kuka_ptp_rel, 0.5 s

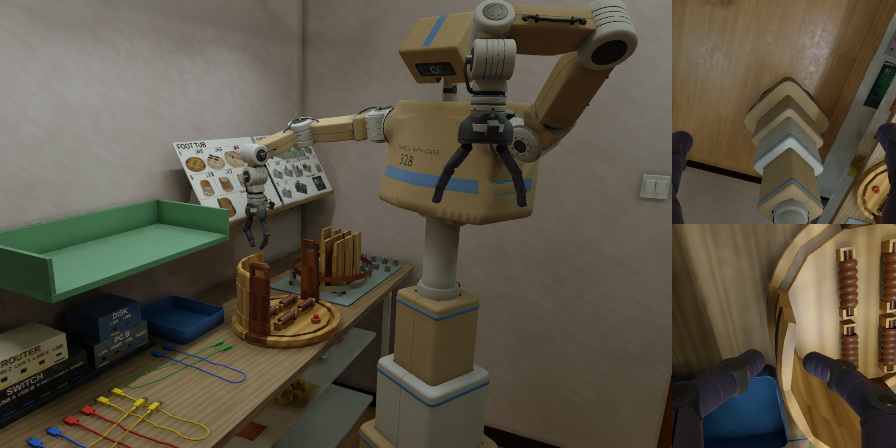R joints 79 65 -99 76 -70 1 -7, 357 -518 246, -1 2 -100, -32 95 2, 26, tips 0 -22 146, 0 21 147. L joints 156 45 -141 105 -84 41 -88, 336 401 561, 0 0 -100, 77 -64 0, 126, tips 0 75 146, 0 -74 147. Torso joints 742. Base. Camera 1030 982 716, -54 -81 -24, -84 55 2

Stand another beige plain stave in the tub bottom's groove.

R: PTP_REL {A1 0.36, A2 25.64, A3 2.93, A4 24.52, A5 -2.84, A6 -3.87, A7 -4.83}
R: GRIP(26.3)
L: PTP_REL {A1 -0.22, A2 -0.16, A3 -0.06, A4 -0.33, A5 0.09, A6 0.02, A7 -0.16}
